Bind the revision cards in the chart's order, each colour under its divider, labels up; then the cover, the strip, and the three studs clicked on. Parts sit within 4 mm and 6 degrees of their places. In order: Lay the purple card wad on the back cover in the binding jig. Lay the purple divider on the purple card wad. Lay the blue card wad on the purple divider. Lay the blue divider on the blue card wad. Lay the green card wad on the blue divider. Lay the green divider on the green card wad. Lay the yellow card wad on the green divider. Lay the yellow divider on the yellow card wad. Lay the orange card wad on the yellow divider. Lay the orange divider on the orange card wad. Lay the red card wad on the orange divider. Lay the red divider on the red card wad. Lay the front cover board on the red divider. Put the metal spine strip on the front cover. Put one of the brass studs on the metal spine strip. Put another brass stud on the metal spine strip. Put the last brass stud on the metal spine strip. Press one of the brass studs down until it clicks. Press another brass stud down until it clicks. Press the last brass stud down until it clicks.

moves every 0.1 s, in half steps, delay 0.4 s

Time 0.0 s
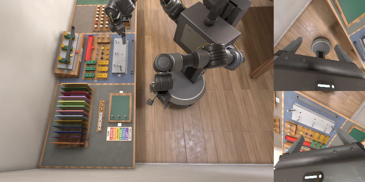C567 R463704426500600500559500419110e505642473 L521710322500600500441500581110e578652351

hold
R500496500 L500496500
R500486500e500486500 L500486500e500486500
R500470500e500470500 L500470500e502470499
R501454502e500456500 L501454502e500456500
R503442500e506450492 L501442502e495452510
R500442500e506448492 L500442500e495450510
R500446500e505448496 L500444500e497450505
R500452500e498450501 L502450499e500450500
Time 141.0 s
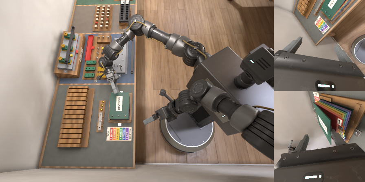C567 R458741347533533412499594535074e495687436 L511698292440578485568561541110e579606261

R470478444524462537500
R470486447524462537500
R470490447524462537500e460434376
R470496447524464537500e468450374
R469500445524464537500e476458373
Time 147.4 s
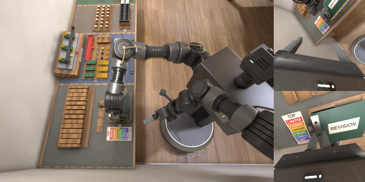C567 R461748310500600500501500600018e476659366 L511698292440578485568561541110e579606261

R500520500501500502500
R500520500
R500516500
hold
hold
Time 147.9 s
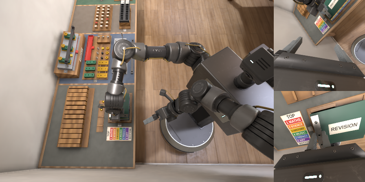C567 R461750310500600500501500600018e476661365 L511698292440578485568561541110e579606261

hold
R501498502500500500511
hold
hold
hold
R500498500
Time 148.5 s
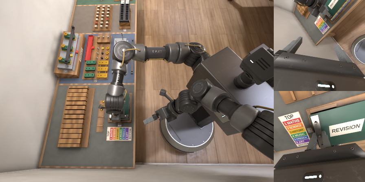C567 R461753310500600500501500600018e476662365 L511698292440578485568561541110e579606261

R497484500500496500500
R491468502500488500500
R477456510500468500500
R463456518500446500500
R449464523500428500500e510466505
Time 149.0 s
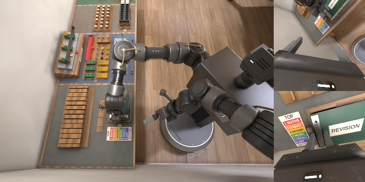C567 R461752310500600500500500600029e476661365 L511698292440578485568561541110e579606261

R441478527500420500500e508472501
R441490527500418500500e506480495
R441496527500416500500
R441500527500416500500
R441504527500416500500e498512491
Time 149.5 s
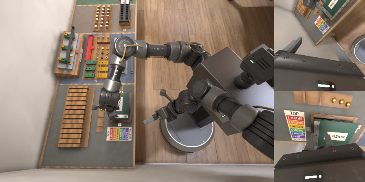C567 R452743314500600500458500591029e477654366 L511698292440578485568561541110e579607261

R441510527498418501500e493524492
R443520525500420503500e491536489
R447536524501426502500e491542484
R458550518501438502500e490550482
R474552512500462500500e491546489
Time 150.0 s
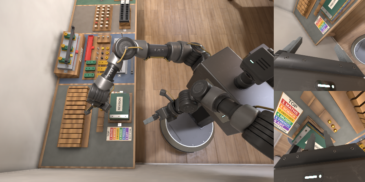C567 R439743320501600500413501549029e478653365 L511698292440578485568561541110e579606261

R485544507500480500500e493538495
R495524504
R500508500
hold
hold
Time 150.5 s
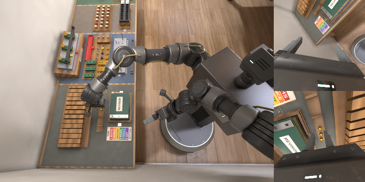C567 R428753324500600500400500502029e475665361 L511698292440578485568561541110e579607261

hold
R500512500
R500526500
R500544500
R500552500e494542500
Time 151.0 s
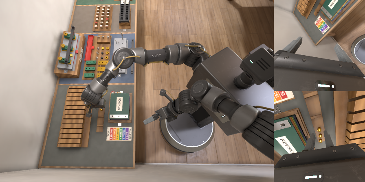C567 R428754324500600500400500501029e475666361 L511698292440578485568561541110e579607261

R501546502e494542502
R501532502500500500470
R500514500
hold
hold
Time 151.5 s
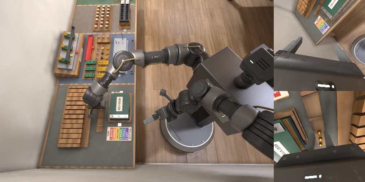C567 R428764325500600500400500501029e474673361 L511698292440578485568561541110e579606261

hold
hold
hold
hold
R502496499
R502484499
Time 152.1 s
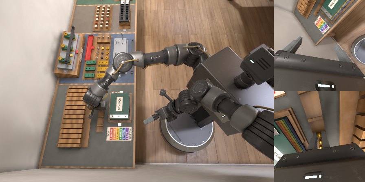C567 R428766325500600500400500501015e474675360 L511698292440578485568561541110e579606261

R500466500
R500432500
R509404498
R538398489
R573414477
R602444465500500500500e510444539
R619468458e511452528
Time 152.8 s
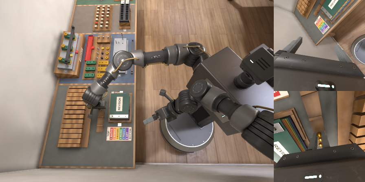C567 R428757325500600500400500501015e475667362 L511698292440578485568561541110e579606261

R631488456e509468516
R628498456e507476499
R615510459e507482486
R598520466e505492478
R564530479e500506482
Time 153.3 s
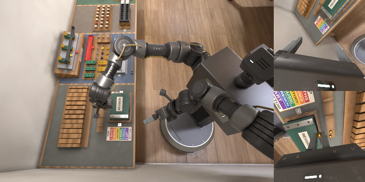C567 R448742318499600500400499501015e477655370 L511698292440578485568561541110e579607261

R532530488
R510520497
hold
hold
hold
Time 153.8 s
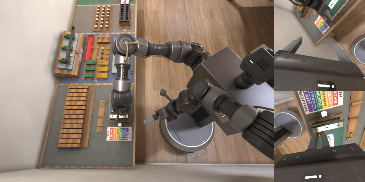C567 R471745310499600500400499501015e478653366 L511698292440578485568561541110e579607261

R500504500
R500508500
R498514501
R500516500
R500514500
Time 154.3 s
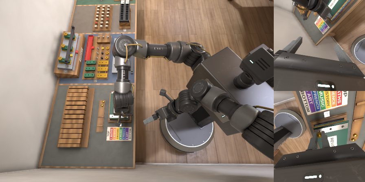C567 R471747310500600500400500501015e478654366 L511698292440578485568561541110e579607261

R502510499
R500506500
hold
hold
hold
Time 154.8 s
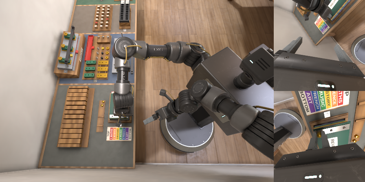C567 R471750310500600500400500501015e477656366 L511698292440578485568561541110e579607261

R500500500500500500513
hold
hold
hold
hold
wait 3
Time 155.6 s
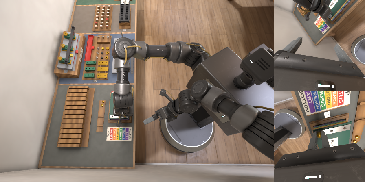C567 R471751310500600500400500501015e477657366 L511698292440578485568561541110e579607261

R498490501
R495476504
R473464515
R438460532
R403466549500500500500
R383482561
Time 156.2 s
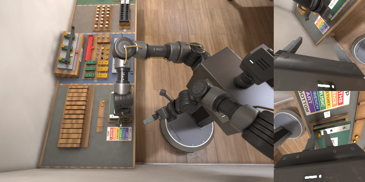C567 R471749310500600500400500501028e477656366 L511698292440578485568561541110e579607261

R374498566
R370510567
R385526559
R409548547
R438558532
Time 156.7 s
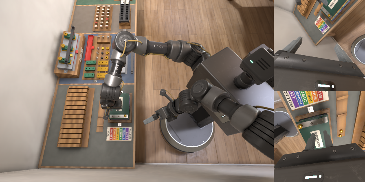C567 R449743321500600500400500501028e477654373 L511698292440578485568561541110e579607261

R466552516
R488536505
hold
R502504499
hold
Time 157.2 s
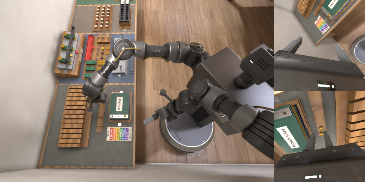C567 R429752332501600500400501501028e475663369 L511698292440578485568561541110e579607261

hold
R500512500
R500526500
R500544503e494534500
R498552501e493546501
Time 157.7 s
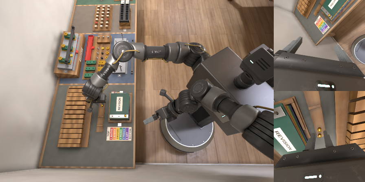C567 R429755332500600500400500501028e475664369 L511698292440578485568561541110e579607261

R500546500e494542502
R500532500500500500472e495530504
hold
R501504502
hold
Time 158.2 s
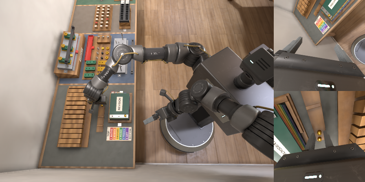C567 R429764332500600500400500501028e474672369 L511698292440578485568561541110e579606261

hold
hold
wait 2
R500498500
R500486500
R500470500
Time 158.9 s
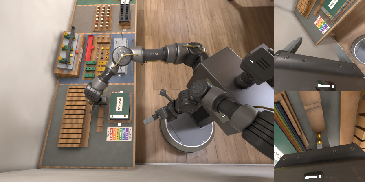C567 R429766332500600500400500501015e473673369 L511698292440578485568561541110e579606261

R502440499
R507416496
R524400485
R546408471
R572434452e512446505
R590462436e512458495
R602484428e510470484
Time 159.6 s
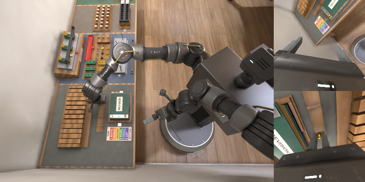C567 R430753332500600500400500501015e475664371 L511698292440578485568561541110e579606261

R603496427
R588510437
R570522450
R543528471
R521526485
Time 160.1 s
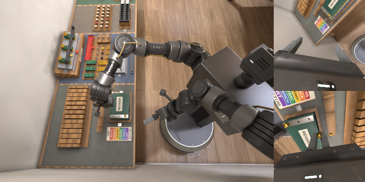C567 R448742318500600500400500501015e477655369 L511698292440578485568561541110e579607261

R507518496
hold
hold
hold
R500504500
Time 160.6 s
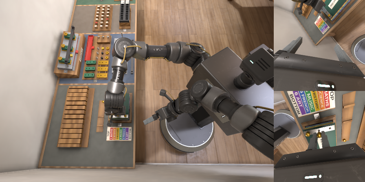C567 R461747310500600500400500501015e477658365 L511698292440578485568561541110e579607261

R499508498
R500514500
R500516500
R500514500
R500510500
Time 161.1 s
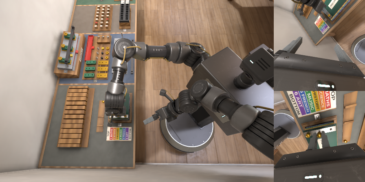C567 R461748310500600500400500501015e476658365 L511698292440578485568561541110e579607261

hold
hold
R500500500
hold
hold
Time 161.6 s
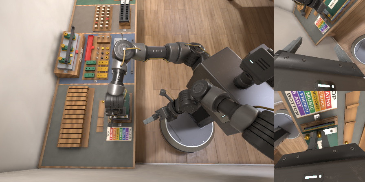C567 R461751310500600500400500501015e476660365 L511698292440578485568561541110e579607261

R500500500500500500513
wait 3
R500492500
R497478503
R483464517
R457458542
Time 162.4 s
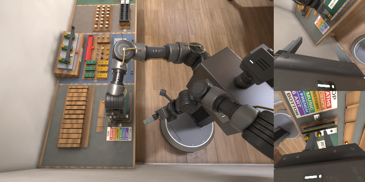C567 R461751310500600500400500501028e476660365 L511698292440578485568561541110e579607261

R431466567
R411480584
R405498592
R402512592
R416528580
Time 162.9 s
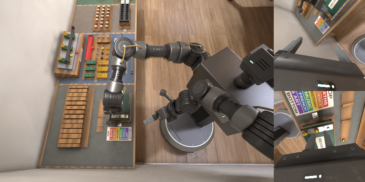C567 R456744314500600500400500501028e477656370 L511698292440578485568561541110e579607261

R436550560
R460558540
R479548518
R492530507
hold
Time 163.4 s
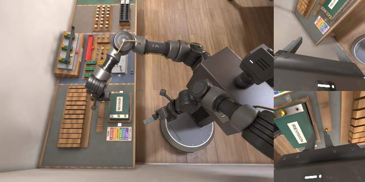C567 R434746335501600500400501501028e475661377 L511698292440578485568561541110e579607261

hold
hold
R500500500
R500502500
R498512501
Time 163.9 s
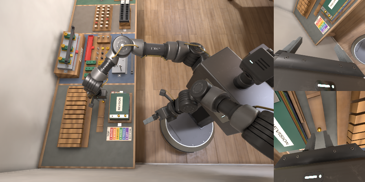C567 R430755339500600500400500501028e474665377 L511698292440578485568561541110e579607261

R498524501e499508498
R501542502
R502552499
R500548500e496536501
R500530500500500500472e497528503
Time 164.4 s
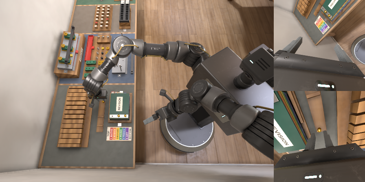C567 R430757339500600500400500501028e474666377 L511698292440578485568561541110e579607261

R500514500e498516504
Re500508503
hold
hold
hold
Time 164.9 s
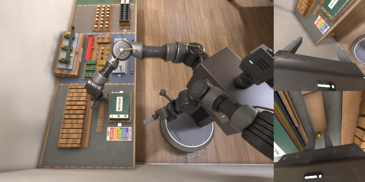C567 R430766339500600500400500501015e473672376 L511698292440578485568561541110e579607261

R500498500
R500484500
R500462500
R502426499
R508398493
R528394465
R550414433500500500500
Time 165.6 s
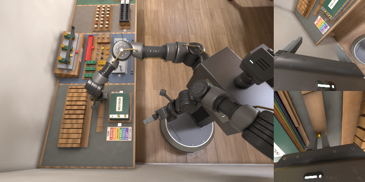C567 R430764339500600500400500501015e474671377 L511698292440578485568561541110e579607261

R568448402e512454456
R572474388e510468438
R571500392e506490434
R561518411e503508442
R540528445
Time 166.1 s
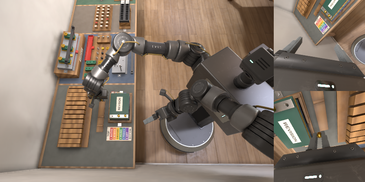C567 R436743331500600500400500501015e476658374 L511698292440578485568561541110e579607261

R519530473
R506520492
hold
hold
hold
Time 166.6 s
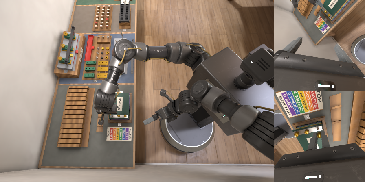C567 R450745310500600500400500501015e477658362 L511698292440578485568561541110e579607261

hold
R500504500
R500508500
R500514500
R500514500
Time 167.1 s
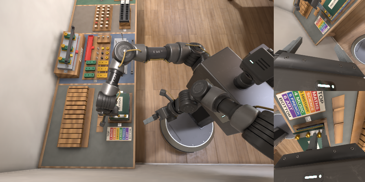C567 R451747310500600500400500501015e477659362 L511698292440578485568561541110e579607261

R500514500
R500510500
hold
hold
hold
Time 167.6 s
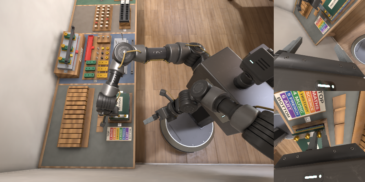C567 R450750310500600500400500501015e476661362 L511698292440578485568561541110e579607261

R500500500500500500513
hold
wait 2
R502498499
R502490499
R500482500
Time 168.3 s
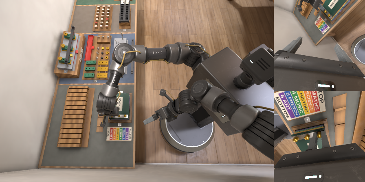C567 R450751310500600500400500501023e476661362 L511698292440578485568561541110e579607261

R500474500
R500472500500500500472
R500476500
R500484500
R500492500
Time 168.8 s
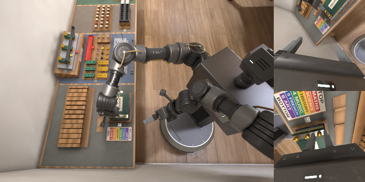C567 R450749310500600500400500501028e477660362 L511698292440578485568561541110e579607261

hold
hold
hold
hold
hold
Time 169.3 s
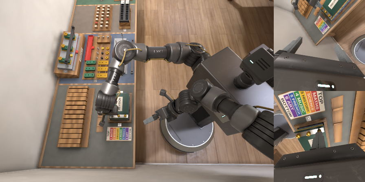C567 R450744310500600500400500501000e477657362 L511698292440578485568561541110e579607261

R502508499
R502516499
R501524502
R501526502
R500528503
R500530500
R498536501
R498542501
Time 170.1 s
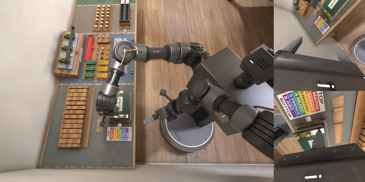C567 R450748310500600500400500501000e476660362 L511698292440578485568561541110e579607261

hold
hold
R498526501
R500510503
R504488502
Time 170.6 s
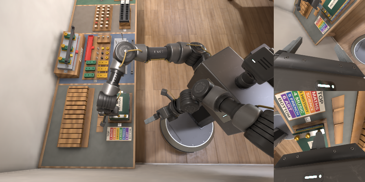C567 R450748310499600499400499501000e476660362 L512697292439578485568561541110e579607261

R514470501
R537466500
R555480500
R552504500
R536522498
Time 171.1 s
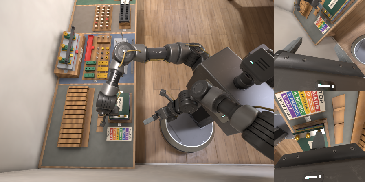C567 R451746310500600500400500501000e477659363 L510698292440578485568560541110e579607261

R517532498
R506530500
R501528502
R501530502
R500536503
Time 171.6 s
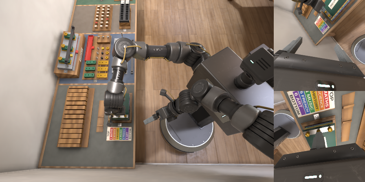C567 R461747310500600500400500501000e476659366 L511698292440578485568561541110e579607261

R498540501
R498540501
hold
hold
hold
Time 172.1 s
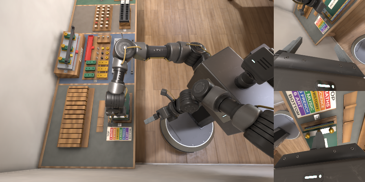C567 R461748310499600499400499501000e476660366 L512697292439578485568561541110e579607261

R500526503
R500510503
R504488502e504482502
R514470501e510462502
R537464500e513454502
R557478499e508468503
R554506498
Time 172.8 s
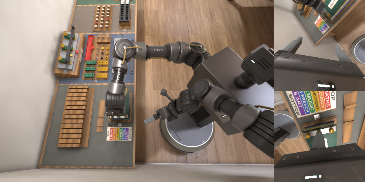C567 R461748310500600500400500501000e476659366 L511698292440578485568561541110e579607261

R536524498
R516534500
R504530502
R501526502
R501530502
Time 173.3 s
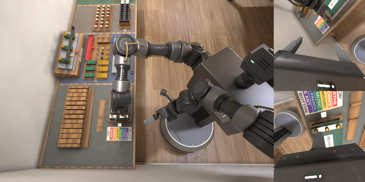C567 R470744310500600500400500501000e478654366 L511697292439578485568561541110e579606261

R501536502
R500542503
hold
hold
R500526503
